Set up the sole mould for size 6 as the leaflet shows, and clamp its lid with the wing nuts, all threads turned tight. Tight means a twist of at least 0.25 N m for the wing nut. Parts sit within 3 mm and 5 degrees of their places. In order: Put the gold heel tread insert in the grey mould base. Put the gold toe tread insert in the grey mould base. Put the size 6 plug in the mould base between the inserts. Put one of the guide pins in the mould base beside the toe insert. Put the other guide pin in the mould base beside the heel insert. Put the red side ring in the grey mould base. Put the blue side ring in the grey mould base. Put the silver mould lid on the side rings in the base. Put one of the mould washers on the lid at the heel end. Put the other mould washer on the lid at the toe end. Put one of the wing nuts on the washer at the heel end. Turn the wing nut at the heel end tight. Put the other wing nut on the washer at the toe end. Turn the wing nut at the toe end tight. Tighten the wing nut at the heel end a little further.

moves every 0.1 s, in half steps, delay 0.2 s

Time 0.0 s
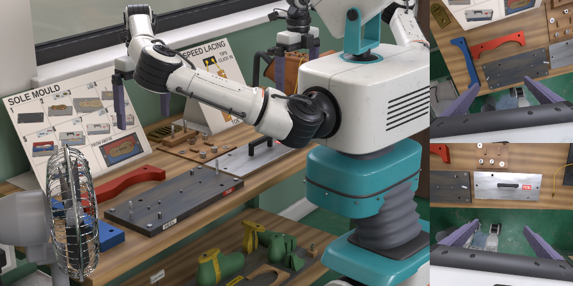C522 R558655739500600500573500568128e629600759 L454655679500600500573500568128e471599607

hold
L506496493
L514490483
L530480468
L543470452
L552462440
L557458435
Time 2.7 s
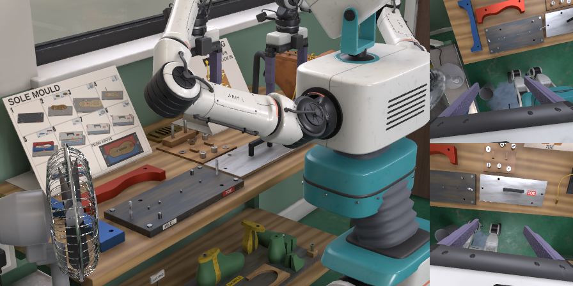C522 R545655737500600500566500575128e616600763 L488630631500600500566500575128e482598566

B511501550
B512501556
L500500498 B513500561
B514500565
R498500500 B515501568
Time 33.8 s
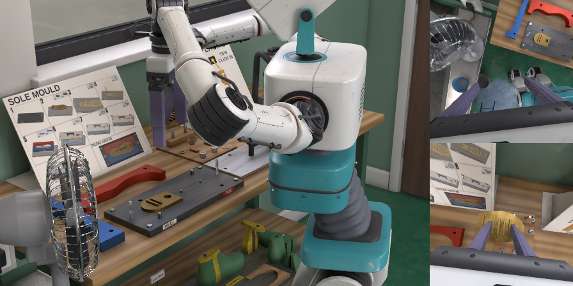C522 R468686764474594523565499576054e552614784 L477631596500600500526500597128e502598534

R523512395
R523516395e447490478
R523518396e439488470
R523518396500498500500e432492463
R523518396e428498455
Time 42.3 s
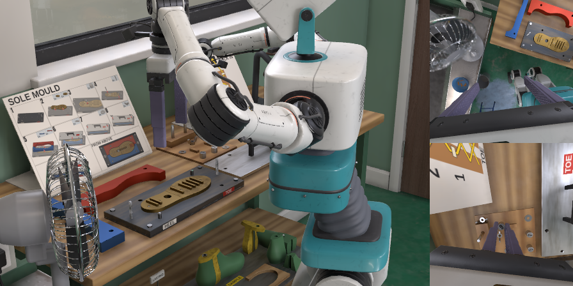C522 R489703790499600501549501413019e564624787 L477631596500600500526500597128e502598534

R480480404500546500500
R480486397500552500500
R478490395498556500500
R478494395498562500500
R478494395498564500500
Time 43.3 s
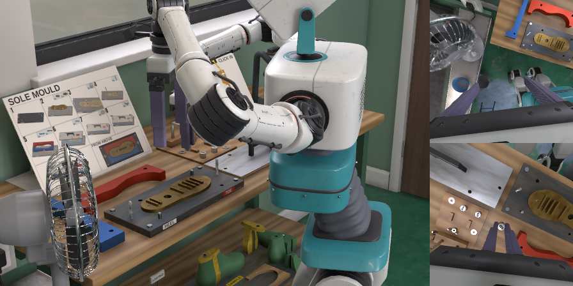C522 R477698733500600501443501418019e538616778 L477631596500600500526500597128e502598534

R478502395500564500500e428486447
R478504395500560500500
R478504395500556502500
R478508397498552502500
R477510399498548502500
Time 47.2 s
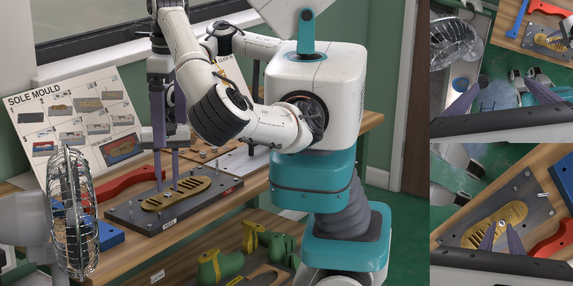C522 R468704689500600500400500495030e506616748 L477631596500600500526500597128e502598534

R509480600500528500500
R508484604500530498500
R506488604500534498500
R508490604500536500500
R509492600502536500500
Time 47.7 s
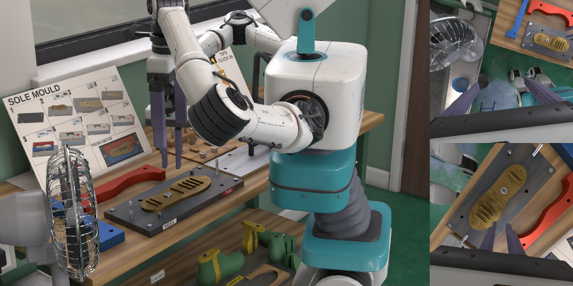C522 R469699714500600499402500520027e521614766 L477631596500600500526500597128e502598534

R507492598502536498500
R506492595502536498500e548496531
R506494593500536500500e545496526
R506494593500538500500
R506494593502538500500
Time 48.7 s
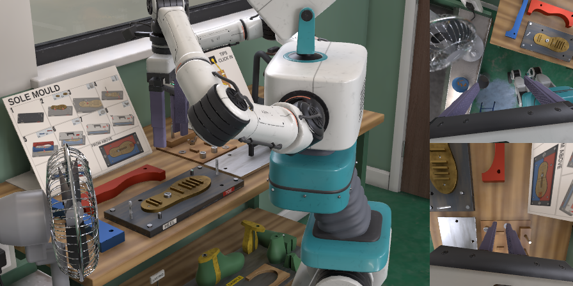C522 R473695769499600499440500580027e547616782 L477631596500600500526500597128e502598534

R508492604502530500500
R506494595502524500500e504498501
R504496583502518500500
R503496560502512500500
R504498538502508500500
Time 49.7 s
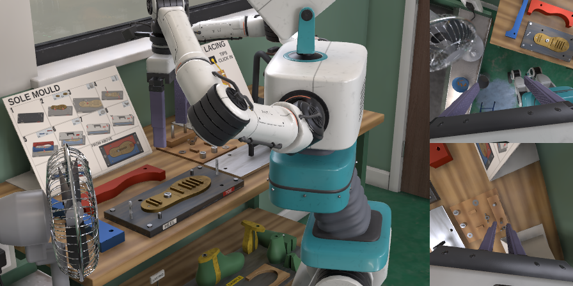C522 R475693801499600500466500594027e548617783 L477631596500600500526500597128e502598534

R496534499
R496542499
R498540500
R500532500
R500520500
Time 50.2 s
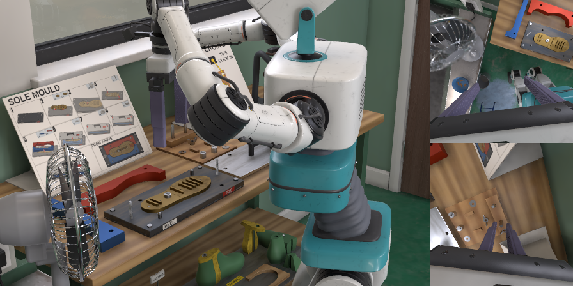C522 R475701801500600500466500594027e547620783 L477631596500600500526500597128e502598534

R500510500
hold
hold
R500500500500500500473
hold
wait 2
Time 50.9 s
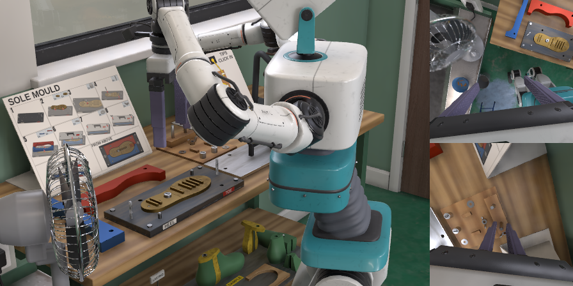C522 R475704801499600500466499594027e546621783 L477631596500600500526500597128e502598534

hold
hold
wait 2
R500488500
R500476500
R500464500
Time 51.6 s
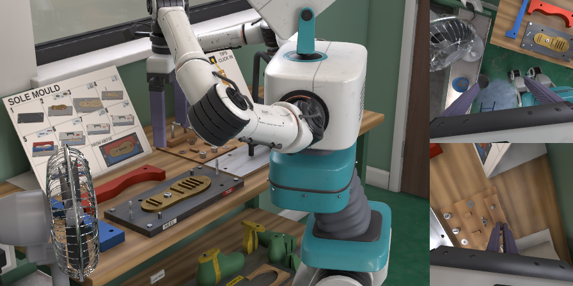C522 R475703801500600500466499594009e547621783 L477631596500600500526500597128e502598534

R501458496500498498500
R506458481498494498500
R513462460498488500500
R520468437500478500500
R524472417500470500500e533484507
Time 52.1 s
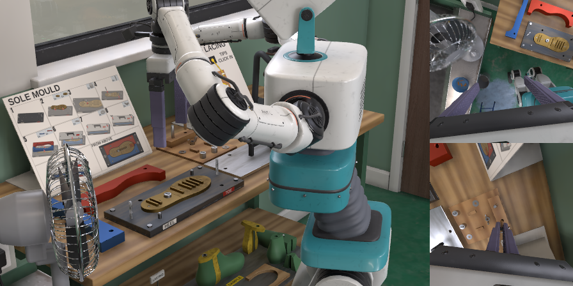C522 R476693796500600500461500592009e550617784 L477631596500600500526500597128e502598534

R525476413498468500500e530484504
R527480414498466498500
R526484418498464498500
R523486423498464500500
R523488425498464500500
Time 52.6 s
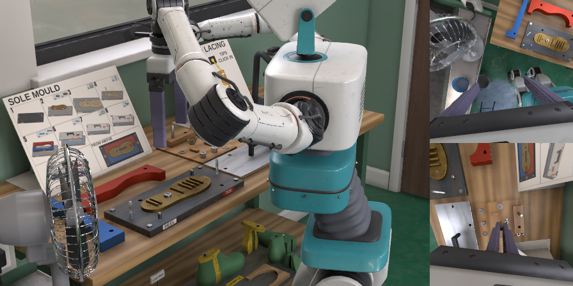C522 R483686774499600501434499575009e557614785 L477631596500600500526500597128e502598534

R522488427498464498500
R522490429498464498500
R519490431498464500500
R519490432498464500500
R521492431498464500500
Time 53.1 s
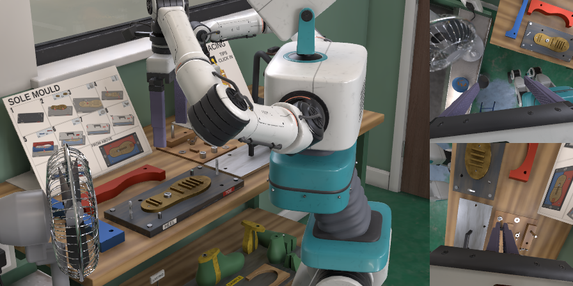C522 R489683753500600501412499548009e557613785 L477631596500600500526500597128e502598534

R521494431498464500500e487486495
R521496431498464500500e479484491
R520498429500464500500e474486490
R522500427500464500500e468486487
R523504425498464500500
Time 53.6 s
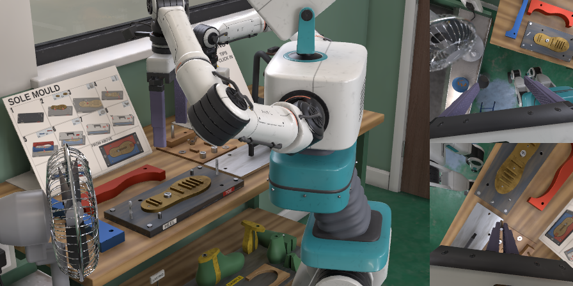C522 R495682734499600500401499515009e552610783 L477631596500600500526500597128e502598534

R523508423498466500500
R523516425498468500500
R520526429498470500500
R517534442498474500500
R514538454498480500500
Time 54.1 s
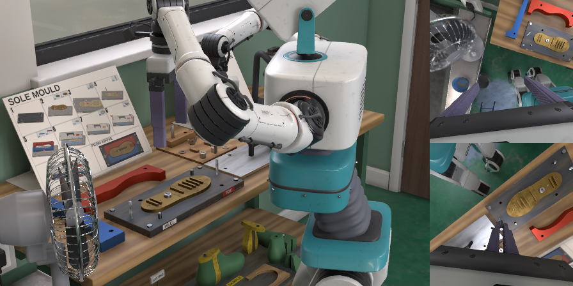C522 R501685715500600500401500485009e539607777 L477631596500600500526500597128e502598534

R511544468498484500500
R507548479500486500500
R503542488500490500500e481512492
R501532496500494500500
R500516500
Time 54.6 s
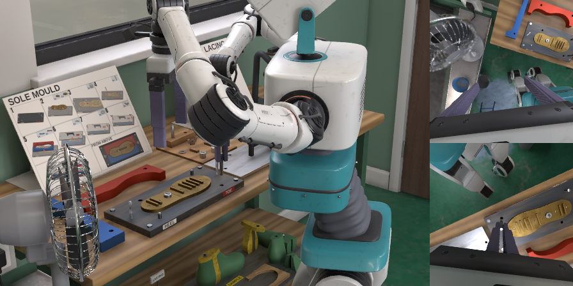C522 R504697705500600500406500467009e530611773 L477631596500600500526500597128e502598534

hold
hold
R500502502500500502500
hold
R500506500
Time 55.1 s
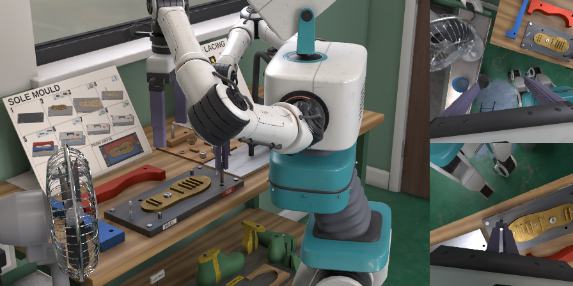C522 R504700705500600500406500466009e530612773 L477631596500600500526500597128e502598534

R500508500
R500508500
R500508500
R500514500
R500516500
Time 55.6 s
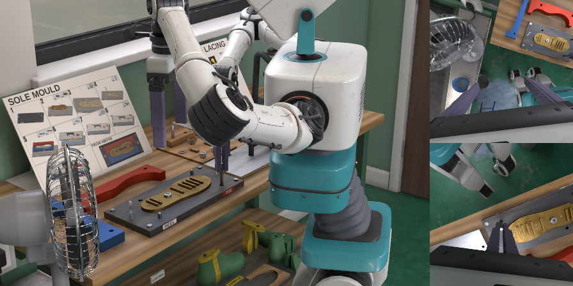C522 R504701705499600500406499466009e530613773 L477631596500600500526500597128e502598534

R500514500
R500510500
R500506500
R500504500
hold
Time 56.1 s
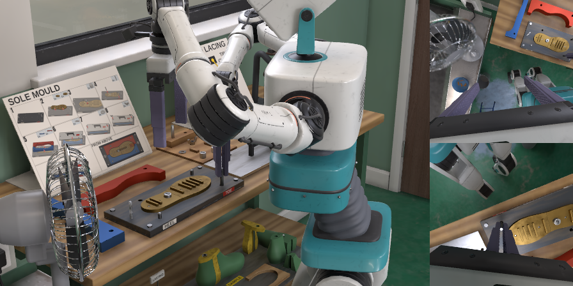C522 R504705705499600500406499466009e529615773 L477631596500600500526500597128e502598534

R500502500
hold
hold
R500502500500500500511
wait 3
R500494500
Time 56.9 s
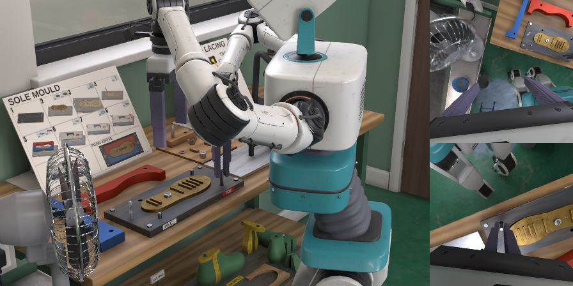C522 R504706705499600500406499466020e529615773 L477631596500600500526500597128e502598534

R500484500
R500474500
R500466502
R495464513500504500503
R487468530500510500500
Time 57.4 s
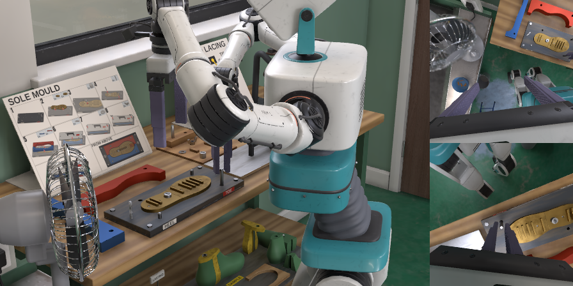C522 R504700705499600500406499466020e530613773 L477631596500600500526500597128e502598534

R476476552498518500506
R466484572500526498500e551496530
R463490582500532498500
R463492582500534500500
R464496578502536500500
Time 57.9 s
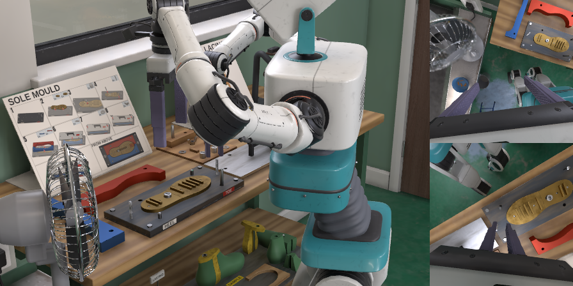C522 R497694721500600499401500486026e542612780 L477631596500600500526500597128e502598534

R465496574502536500500
R468498571502536500500
R468500569502538500500
R468500569502538500500
R471500567502536500500
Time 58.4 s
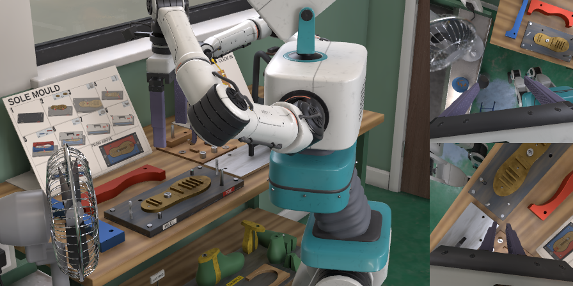C522 R486693743500600499403500525026e549614783 L477631596500600500526500597128e502598534

R471500567502536500500e504498501
R468500569500536500500e498498500
R466500570500536500500e494500499
R468502573502536500500e487498495
R465500576502536500500e485500495
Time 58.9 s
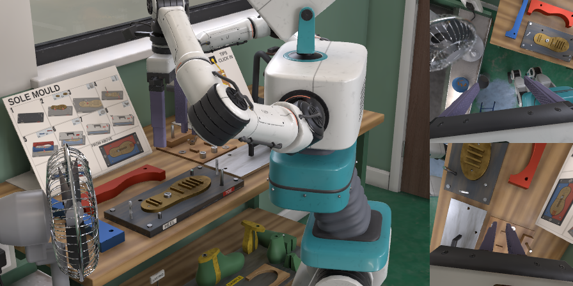C522 R478693761500600499416501554026e550615783 L477631596500600500526500597128e502598534

R462498582502536500500
R462500582502534500500
R464502578502528502500
R469500565502520502500
R478500544502512500500
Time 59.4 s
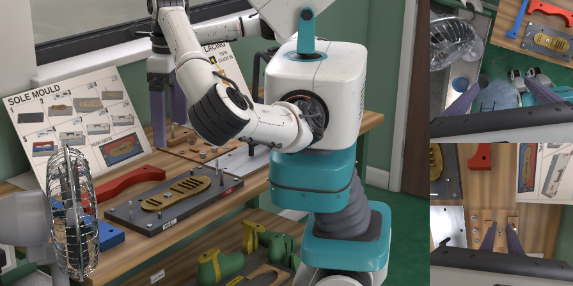C522 R468693783500600499438501578026e543616781 L477631596500600500526500597128e502598534

R487500524502506500500
R495500511
hold
R500500500
hold
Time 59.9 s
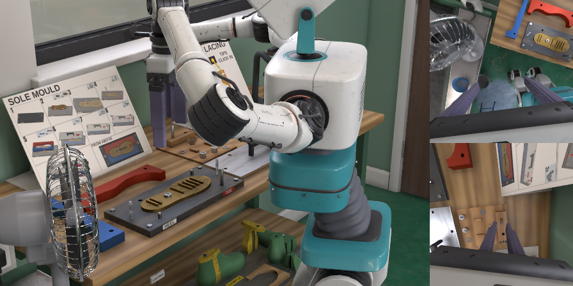C522 R465693790500600500443500582026e539617779 L477631596500600500526500597128e502598534

hold
R498518500
R498534500
R498542500
R500540500
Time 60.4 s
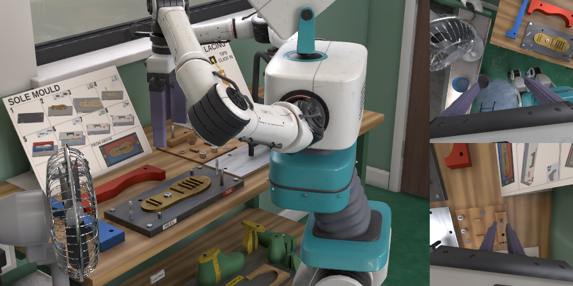C522 R465697789500600500443500582026e539618779 L477631596500600500526500597128e502598534

R500530500
R500520500
R500510500
hold
R500500500
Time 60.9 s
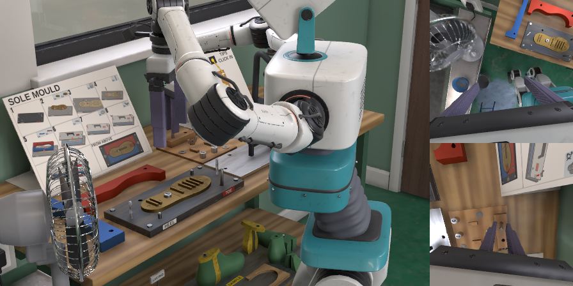C522 R465704789500600500443500582026e538621779 L477631596500600500526500597128e502598534

R500500500500500500474
hold
hold
hold
hold
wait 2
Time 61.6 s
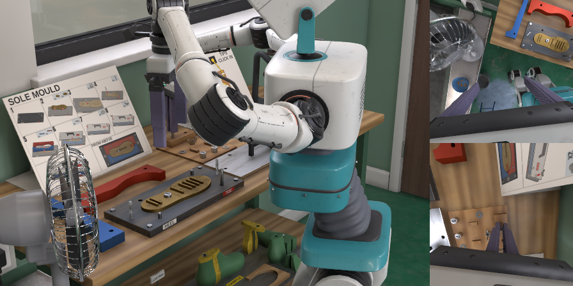C522 R465704789500600500443500582009e538621779 L477631596500600500526500597128e502598534

hold
R500490500
R500476500
R500464500
R501458496
R498460479500496500500
R493470459500492500500
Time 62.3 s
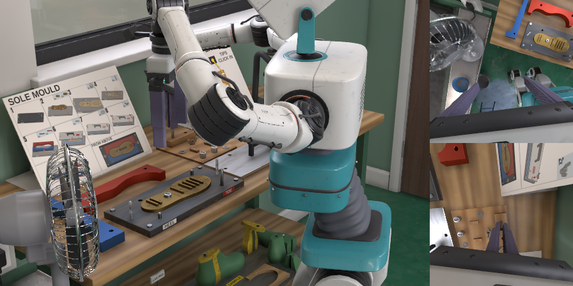C522 R465698789500600500443500582009e539618779 L477631596500600500526500597128e502598534

R488478434500488498500
R487486411500484498500e484482488
R485490400500480500500e481480486
R484494396498478500500
R484498394498476500500
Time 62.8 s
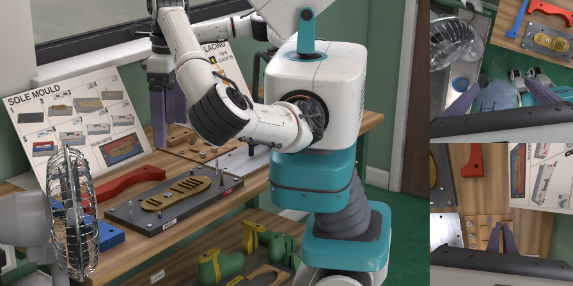C522 R462692772500600501434499575009e536614777 L477631596500600500526500597128e502598534

R484500394498472500500
R484500394498472500500
R484500394498472500500
R484502396500470500500
R482502396500470500500
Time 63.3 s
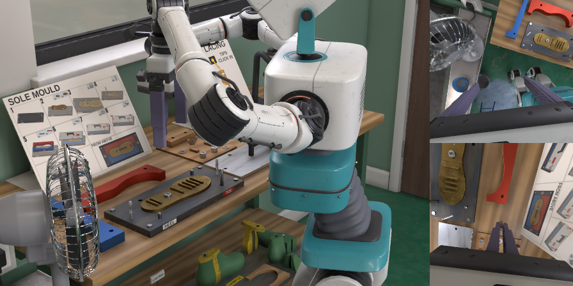C522 R458691743500600500417500556009e525612770 L477631596500600500526500597128e502598534

R482504394498470500500e455494453
R484506394498472502500
R484506396500474502500
R484508396500474500500
R484510398498476500500
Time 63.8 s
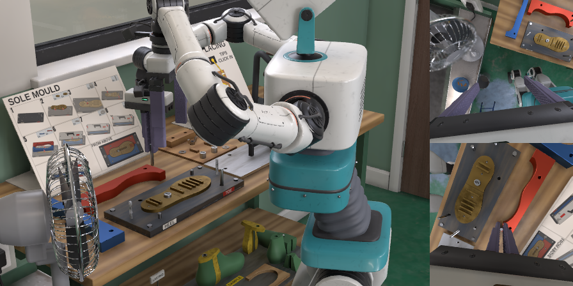C522 R454692713500600500405500530009e512612755 L477631596500600500526500597128e502598534

R485512400498480502500
R486516413500484502500
R489520430500488500500
R493524457498492500500
R496522481
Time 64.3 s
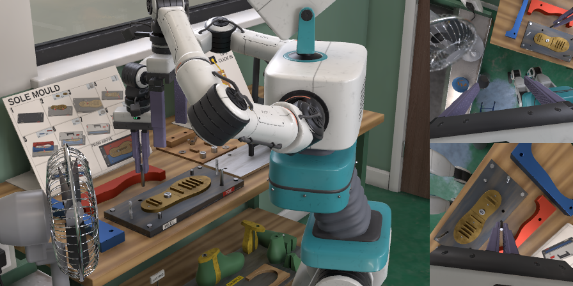C522 R450696687500600500401500511009e501615737 L477631596500600500526500597128e502598534

R499514494
R500504498500500502500
R500500500
hold
hold
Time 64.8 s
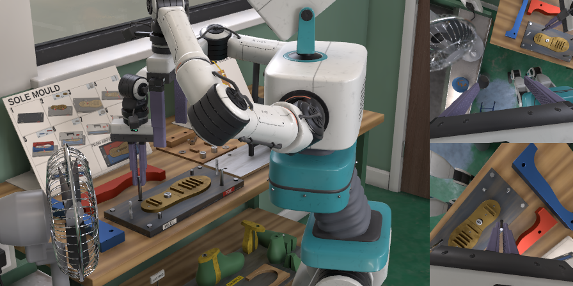C522 R449700682500600499400500509009e500617735 L477631596500600500526500597128e502598534

hold
R498502500502500500500
R498504500
R500508500
R500508500
R500508500
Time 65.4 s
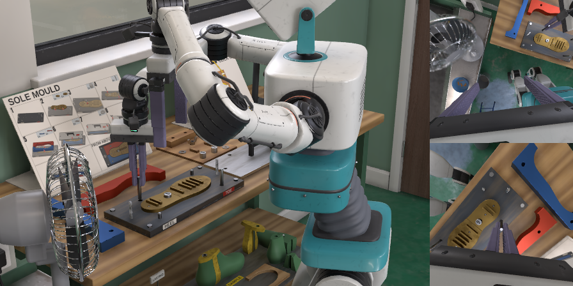C522 R449701682500600500400500509009e500618735 L477631596500600500526500597128e502598534

R500512500
R500516500
R500516500
R500512500
R500506500
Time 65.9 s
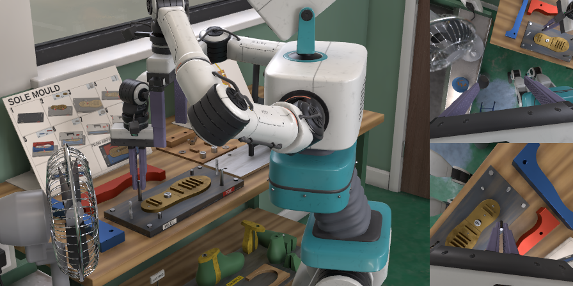C522 R449705682500600500400500509009e500620735 L477631596500600500526500597128e502598534

R500504500
hold
hold
R500502500500500500511
hold
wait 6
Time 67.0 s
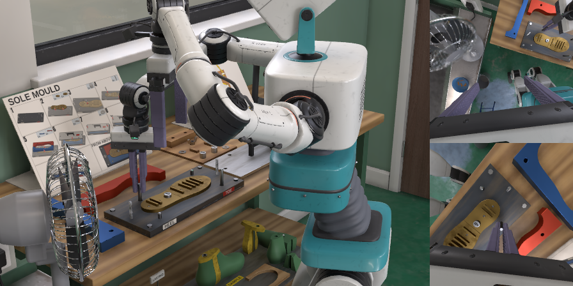C522 R449705682500600500400499509014e500620734 L477631596500600500526500597128e502598534

R500494500
R502484500
R500472500500498500500
R500464500500494500500
R497466505500484500508
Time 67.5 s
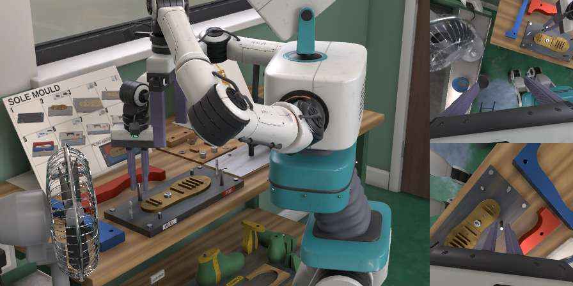C522 R449701682499600500400499507020e500618735 L477631596500600500526500597128e502598534

R491474512500468498500
R486484517500454498515
R483494523500440500500
R480500526500432500507
R482504527500430500500
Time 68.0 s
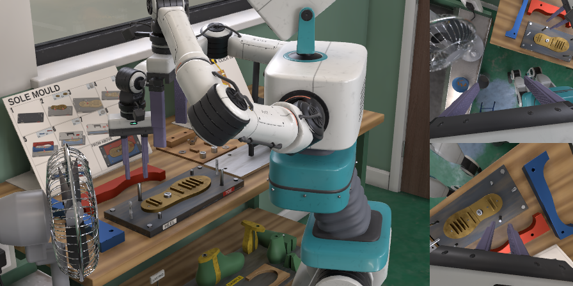C522 R446696686500600500404500472035e501617736 L477631596500600500526500597128e502598534

R482508525500428500505
R483508523500428500500
R483508521500428500506
R483508521500428500500
R486510519500428500504
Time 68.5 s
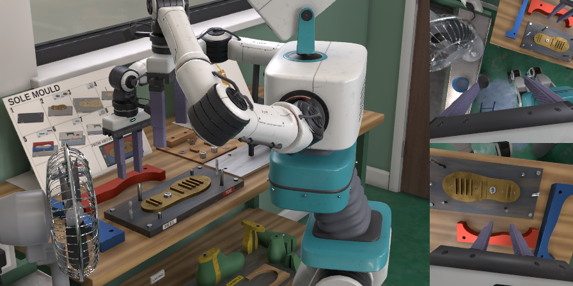C522 R441698693500600500444500417053e501620737 L477631596500600500526500597128e502598534

R486510519500428502500
R483510521500428502500
R483510523500428500500
R485512521500428500500
R483510523502428500500
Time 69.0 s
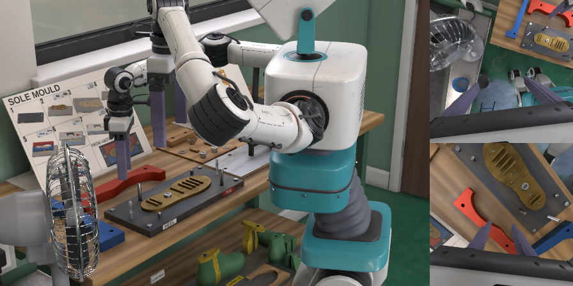C522 R436701699500600500510500401057e500624737 L477631596500600500526500597128e502598534

R480510524502430500500
R480514526500430500500
R482514527500438500500
R483510521500454502500
R489506514500472502500
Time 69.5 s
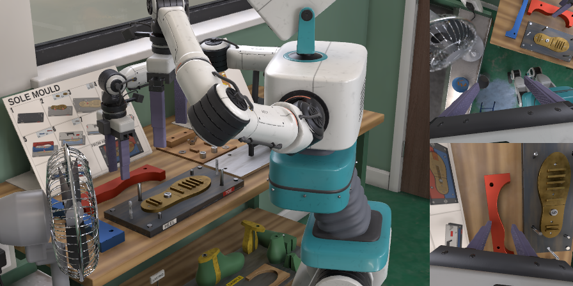C522 R431704706500600501572500430057e500627735 L477631596500600500526500597128e502598534

hold
R498500502500498500500
hold
hold
R500514500
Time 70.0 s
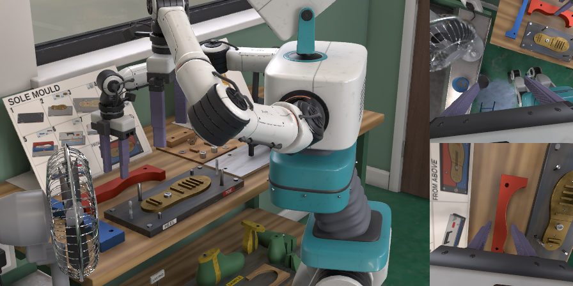C522 R430705708500600500578500437057e499628734 L477631596500600500526500597128e502598534

R498526498
R497530497
R498526500
R500522500
R500516500
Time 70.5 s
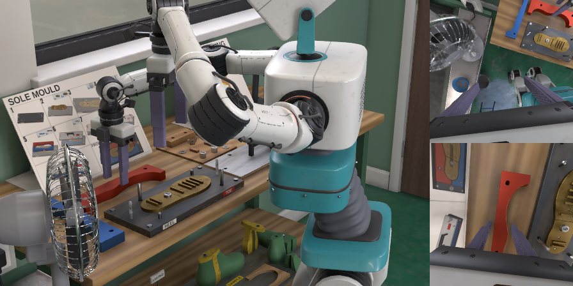C522 R429711707500600500577500437057e499632733 L477631596500600500526500597128e502598534

hold
hold
R500500500500500500460
R500500500500500500460
R500500500500500500460
hold
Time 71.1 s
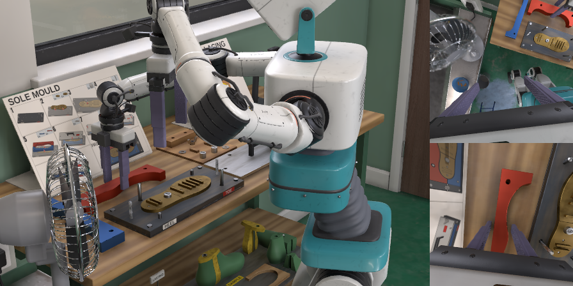C522 R429713707500600500578500437053e499633733 L477631596500600500526500597128e502598534

R500500500500500500460
R500500500500500500490
R500500500500500500490
R500500500500500500490
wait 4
R500492500
R500482500
R506466499
R513454495
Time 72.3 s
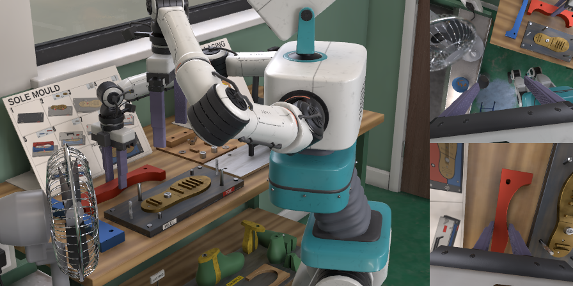C522 R430712707500600501578500437041e499632733 L477631596500600500526500597128e502598534

R524446493
R535448491
R545450490e519460543
R556452488
R562452487
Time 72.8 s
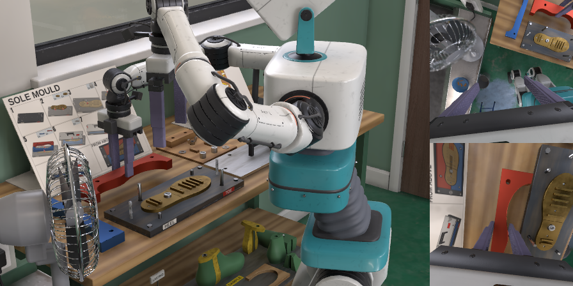C522 R439700705499600501578501437041e503624742 L477631596500600500526500597128e502598534

R567454484498502498500
R567458486
R560464487
R552472487
R543482489
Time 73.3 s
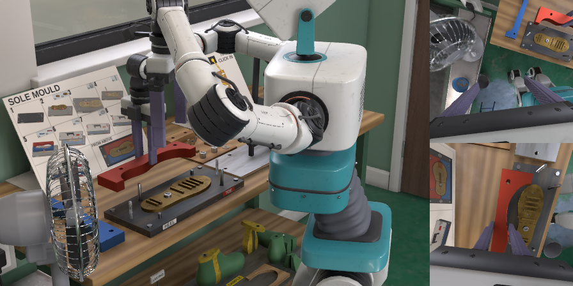C522 R455691702500600501577500436041e509616753 L477631596500600500526500597128e502598534

R533492491500500500500
R524502493
R515508497
R506510499
R500504498
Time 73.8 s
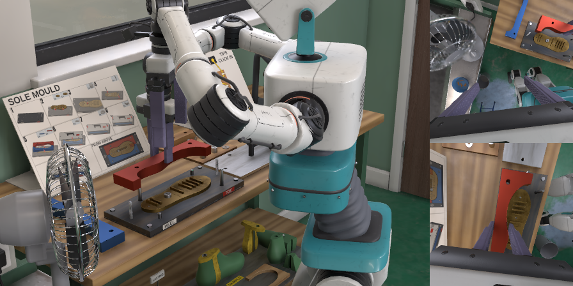C522 R464692700500600501577500436041e512616756 L477631596500600500526500597128e502598534

hold
hold
hold
R500494500498500502500
R500496500
R502504500
